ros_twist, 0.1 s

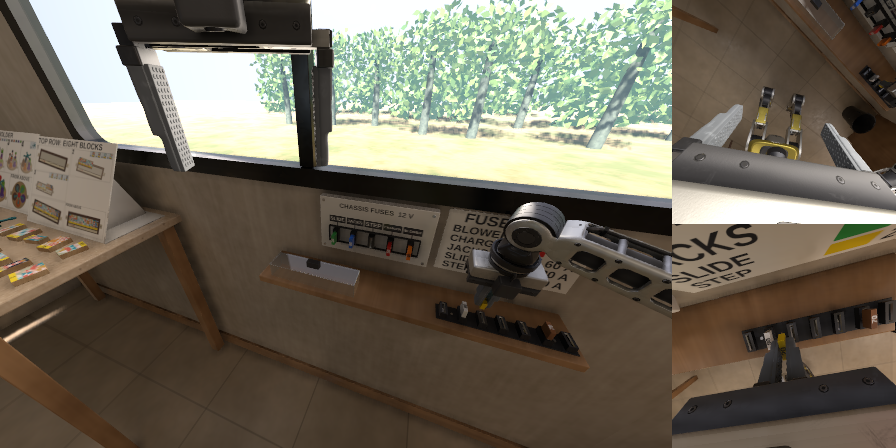R 418 -366 75, 17 -9 -98, -45 -89 0, 8. L 340 36 411, 0 0 -100, 0 -100 0, 110. Base. Camera 129 -11 458, 85 -11 -51, -12 -99 0

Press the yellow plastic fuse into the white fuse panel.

right_twist: {linear: {x: 0.030, y: 0.099, z: 0.056}, angular: {x: -0.30, y: -0.67, z: 0.01}}
right_gripper: {position: 0.000}
left_twist: {linear: {x: 0.000, y: 0.000, z: 0.000}, angular: {x: 0.00, y: 0.00, z: 0.00}}
left_gripper: {position: 0.110}
cmd_vel: {linear: {x: 0.000, y: 0.000}, angular: {z: 0.00}}
